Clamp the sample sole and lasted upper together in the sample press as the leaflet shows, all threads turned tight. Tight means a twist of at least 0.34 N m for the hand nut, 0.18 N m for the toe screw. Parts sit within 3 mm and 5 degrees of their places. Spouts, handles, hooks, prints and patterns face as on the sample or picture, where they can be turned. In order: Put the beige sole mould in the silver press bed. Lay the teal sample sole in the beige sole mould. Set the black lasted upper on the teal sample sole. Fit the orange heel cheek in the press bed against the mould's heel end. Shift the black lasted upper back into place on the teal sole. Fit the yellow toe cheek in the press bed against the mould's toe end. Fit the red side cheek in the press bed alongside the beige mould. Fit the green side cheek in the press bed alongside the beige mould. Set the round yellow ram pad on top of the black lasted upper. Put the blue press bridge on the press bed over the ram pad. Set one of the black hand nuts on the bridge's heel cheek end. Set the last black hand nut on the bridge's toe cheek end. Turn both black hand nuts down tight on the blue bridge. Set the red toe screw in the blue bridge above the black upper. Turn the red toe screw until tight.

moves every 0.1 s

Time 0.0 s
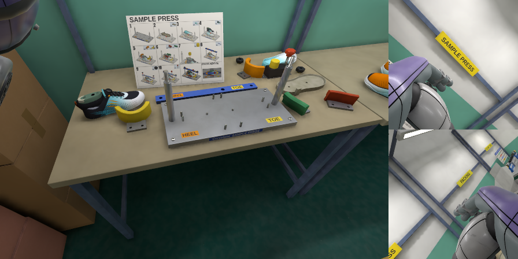C546 R564482314463510593591483538096t515488623i521606624m504606625r487607622e611494209 L497487334584509553552510415096t515512623i521394624m504394625r487393622e416534307 E511546

hold
R500496499 L500496499e515512506
R500488498e497486495 L500488498501500500500e541523510
R500481498501500500500e495476493 L501481499e559526509
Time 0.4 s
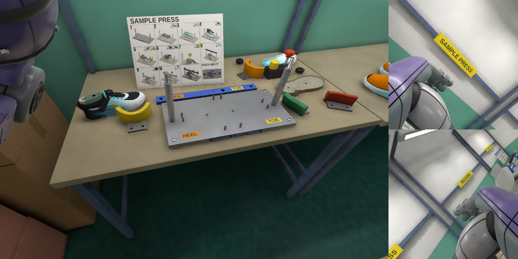C546 R564481314463509593591483538096t515488623i521606624m504606625r487607622e610495209 L497486334585509553552511415096t515512623i521394624m504394625r487393622e424541310 E511546

R500481500e495473494 L500480500e563522503
R500487501e497479497 L500487502e563521497
R501496502499500500500 L500497503499499500500e557522494
R501501502 Le536515495
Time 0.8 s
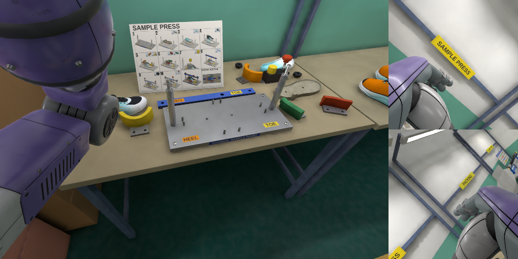C546 R565483316463510593591483538096t515488623i521606624m504606625r487607622e609492209 L497488336585510553552510415096t515512623i521394624m504394625r487393622e448555311 E511546

L501503501
hold
hold
hold
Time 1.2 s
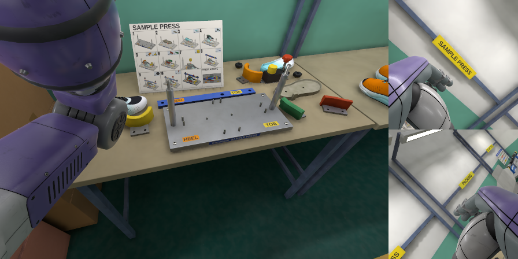C546 R565483317463510592591483538096t515488623i521606624m504606625r487607622e609492209 L498488336584509553552510415096t515512623i521394624m504394625r487393622e452556311 E511546

L501499500501501501500
L502500499502501505500
L503502499504502509500
L505504498506503514500e482495502
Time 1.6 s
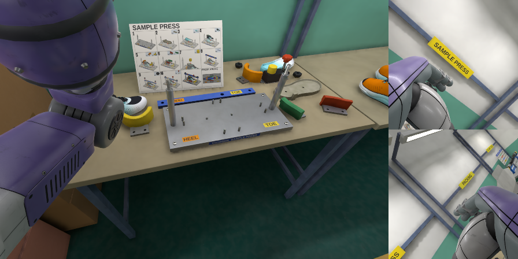C546 R565483317463510593591483538096t515488623i521606624m504606625r487607622e609492209 L499489336584515552549518415096t515512623i521394624m504394625r487393622e450556311 E511546

L506507498508504519500e475493502
L506509498509505524500e470490502
L506513498510506528500e466489500
L505518499511507531500e461487498
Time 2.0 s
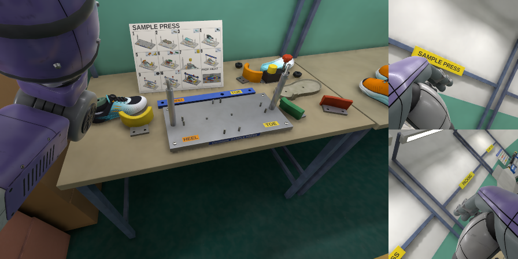C546 R565483317463509592591483538096t515488623i521606624m504606625r487607622e609492209 L501494335579537549532543416096t515512623i521394624m504394625r487393622e439552312 E511546

L502525500511507535500e456486495
L497531502509508537500e453485492
L491535502508510539500e450482487
L484540503505511539500e447482482
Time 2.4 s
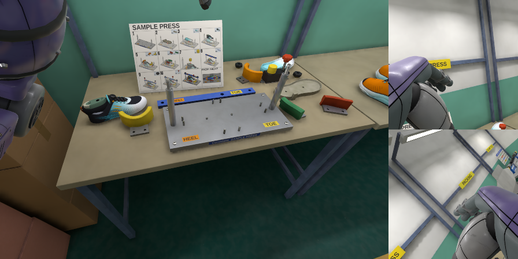C546 R565483317463510592591483538096t515488623i521606624m504606625r487607622e609492209 L498508335557567548494561421096t515512623i521394624m504394625r487393622e420546308 E511546

L477542503503511537500e448481477
L470545502501512536500e447480471
L464545500498512533500e449482467
L458542497495512529500e450481461
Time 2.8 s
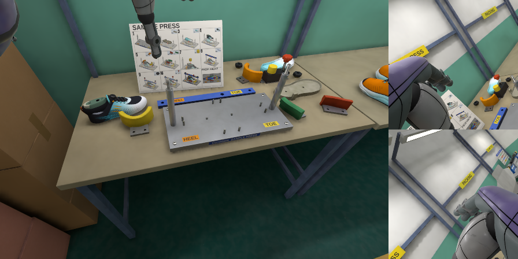C546 R565483317463510592591483538096t515488623i521606624m504606625r487607622e609492209 L484527336525588541453548426096t515512623i521394624m504394625r487393622e399538297 E511546

L453541494493512525500e454483456
L452536491492512520500e457486452
L452532488492511515500e462488449
L453527485492510510500e466488446
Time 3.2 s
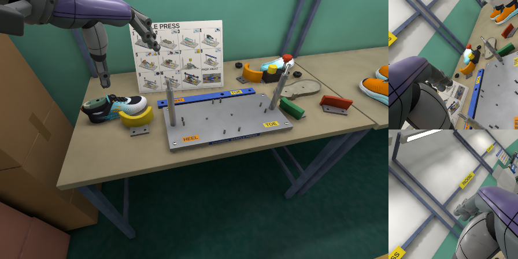C546 R565483317463509592591483538096t515488623i521606624m504606625r487607622e609492209 L464542331507595529432526431096t515512623i521394624m504394625r487393622e382532278 E511546

L456522483492508505500e473492447
L458518482493506501500
L462514482495505498500
L467510484497503495500e487497450
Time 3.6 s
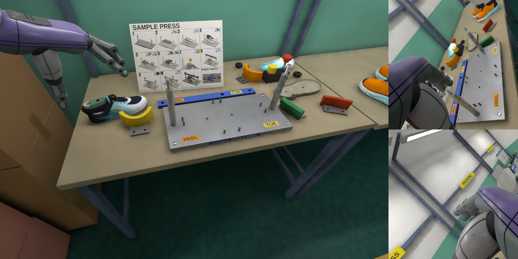C546 R565483317463510592591483538096t515488623i521606624m504606625r487607622e609492209 L448549323509597521426520436096t515512623i521394624m504394625r487393622e372529255 E511546

L471506485498501493500e492501454
L475504487500500493500e495504459
L477502489501499493500
L481501491501499493500
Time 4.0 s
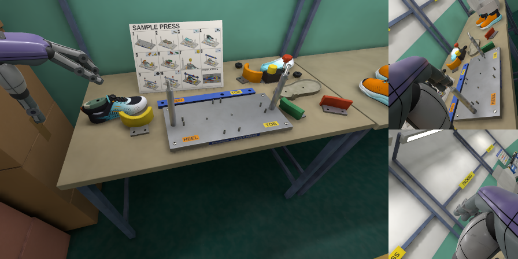C546 R565483317463509592591483538096t515488623i521606624m504606625r487607622e609492209 L438551318519596521429528436096t515512623i521394624m504394625r487393622e370530237 E511546

L484501493501499494500
L488500495502498495500
L491500496
L495500497501499498500
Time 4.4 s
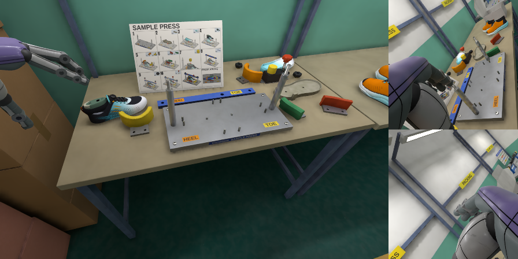C546 R565483317463510592591483538096t515488623i521606624m504606625r487607622e609492209 L434551316524594524432534435096t515512623i521394624m504394625r487393622e370531228 E511546

hold
hold
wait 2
R500501500499500501500
R500504500498500502500
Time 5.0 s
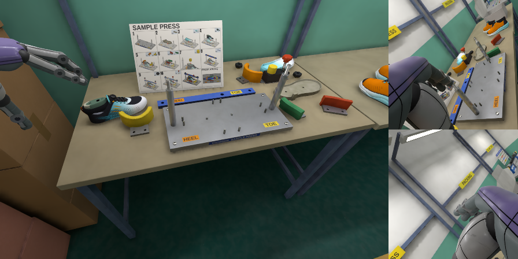C546 R565483317463510592591484538096t515488623i521606624m504606625r487607622e609492209 L434551316525594524432534435096t515512623i521394624m504394625r487393622e370531227 E511546

R500507500497499504500
R501510500495498505500e500502496
R501512500493498507500e499500494
R500515499492498509500e499500494
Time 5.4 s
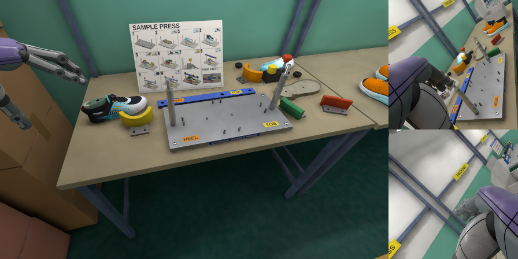C546 R565487317461513591591493541096t515488623i521606624m504606625r487607622e609492208 L434550316524594524432534435096t515512623i521394624m504394625r487393622e370531227 E511546

R499518498491497511500e500502494
R499520498491497513500e500502493
R498520497490496516500e500503493
R495521495489496518500e500503492
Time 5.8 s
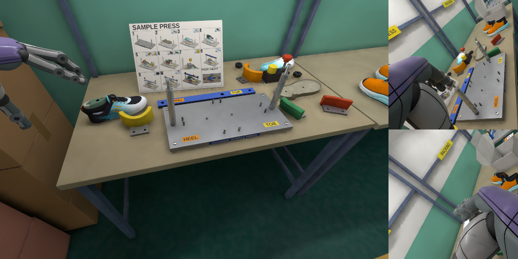C546 R564495315454517587589515544096t515488623i521606624m504606625r487607622e609493205 L434550316525594524432534435096t515512623i521394624m504394625r487393622e370531227 E511546

R493521493488496520500e500503492
R492521492488495523500e500504491
R490517491488495525500e501505490
R488515490489495527500e501506490
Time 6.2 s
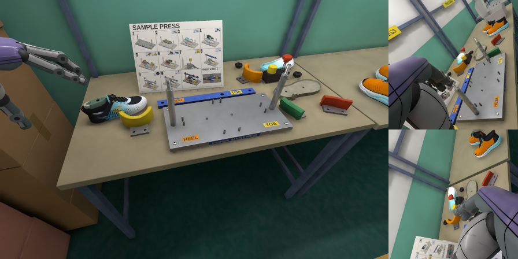C546 R560503312443514581575549544096t515488623i521606624m504606625r487607622e609495202 L434550316525594524432534435096t515512623i521394624m504394625r487393622e370531227 E511546

R486511489489495529500e500506490
R485506489490495532500e500506489
R485501489490496534500e501507490
R486495489491497536500e501508490
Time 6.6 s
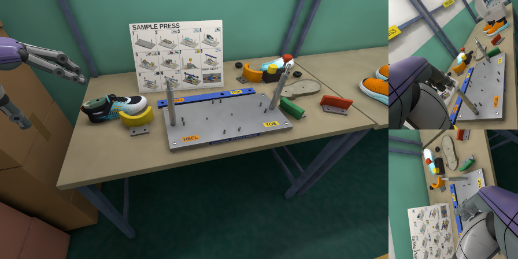C546 R554505307435498576543582539096t515488623i521606624m504606625r487607622e610497197 L434550316525594524432534435096t515512623i521394624m504394625r487393622e370531227 E511546

R488490490492498539500e502510490
R491484491493499541500e502511490
R496480493494500542500e502511490
R501476495494501543500e502512491
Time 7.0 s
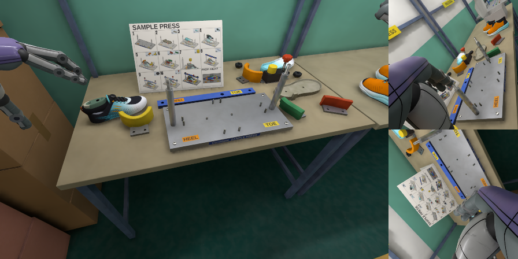C546 R551498304444470577490595530096t515488623i521606624m504606625r487607622e610501193 L434550316525594524432534435096t515512623i521394624m504394625r487393622e370531227 E511546

R508474497494503545500e502512491
R514474498494504546500e502513492
R521475500494505546500e502513492
R527479502493506545500e502514494
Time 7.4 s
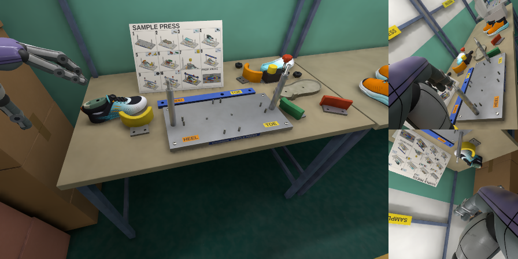C546 R557487303475450583436573524096t515488623i521606624m504606625r487607622e611506189 L434550316525594524432534435096t515512623i521394624m504394625r487393622e370531227 E511546

R533483504492508545500e502514494
R537489505491509545500e502513495
R540497505490509545500
R540505506489509544500
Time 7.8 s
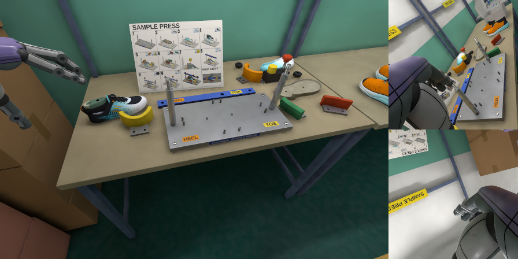C546 R574482305516458590407524528096t515488623i521606624m504606625r487607622e612512187 L434550316525594524432534435096t515512623i521394624m504394625r487393622e370531227 E511546

R539512506487509543500e502513497
R535519505486508541500
R533527504484507541500e502514498
R528532503483506541500e502513498
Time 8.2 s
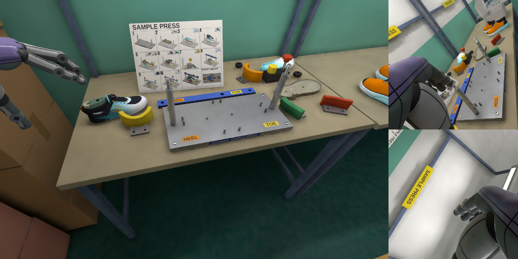C546 R589491308541494591411476538096t515488623i521606624m504606625r487607622e612517186 L434550316525594524432534435096t515512623i521394624m504394625r487393622e370531227 E511546

R520535502482505538500e502511499
R513538500481504535500e502511500
R508540498480503533500e502511499
R506542495480503529500e501510498
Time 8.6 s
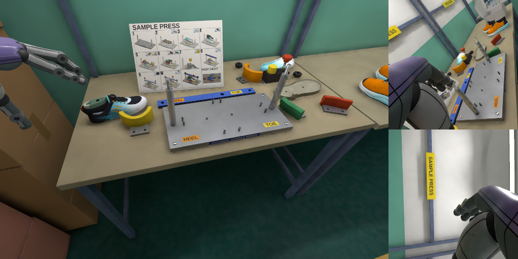C546 R596508307538538584434448554096t515488623i521606624m504606625r487607622e613522186 L434550316525594524432534435096t515512623i521394624m504394625r487393622e370531227 E511546

R506547491479504525500e499509496
R505548487478503521500e498508494
R501547484478502519500e498509493
R497542482479500518500e498508495
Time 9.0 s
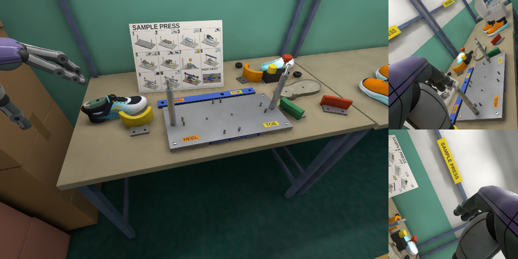C546 R597528302524571566454449572096t515488623i521606624m504606625r487607622e612525183 L434550316525594524432534435096t515512623i521394624m504394625r487393622e370531227 E511546

R493538482481498517500e498507495
R490533482483497515500e498506496
R488528482485497514500e498506497
R488522484487496512500e499506497
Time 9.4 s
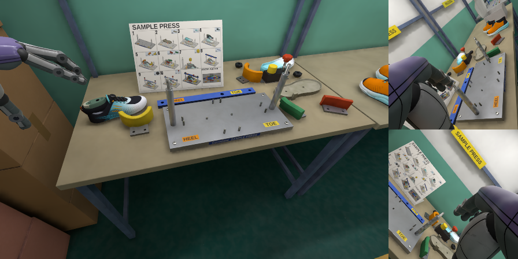C546 R592543294504588547461458582096t515488623i521606624m504606625r487607622e611528181 L434550316524594524432534435096t515512623i521394624m504394625r487393622e370531227 E511546

R488517485489496511500e500508500
R490513488491496509500
R491510490493497508500
R493508492494498506500
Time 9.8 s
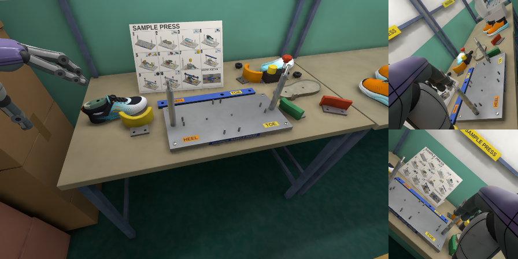C546 R587550288490593535462464585096t515488623i521606624m504606625r487607622e611531180 L434551316525594524432534435096t515512623i521394624m504394625r487393622e370531227 E511546

R495504495
R498502497498499502500
hold
R500500500
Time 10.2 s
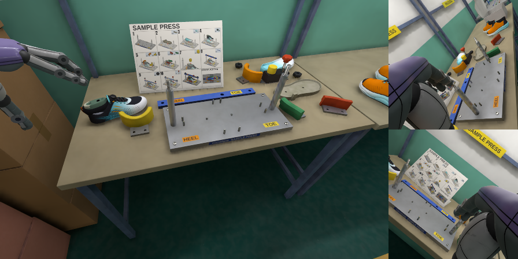C546 R586551286486594531462466586096t515488623i521606624m504606625r487607622e611531180 L434551316525594524432534435096t515512623i521394624m504394625r487393622e370531227 E511546

hold
hold
E494504
E477516
E458530
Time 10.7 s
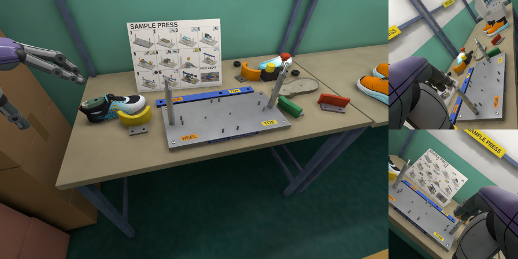C547 R585550289485594531460466585096t515488623i521606624m504606625r487607622e612530183 L432551315524594524434534434096t515512623i521394624m504394625r487393622e370531225 E510547

E452535
E463527
hold
hold
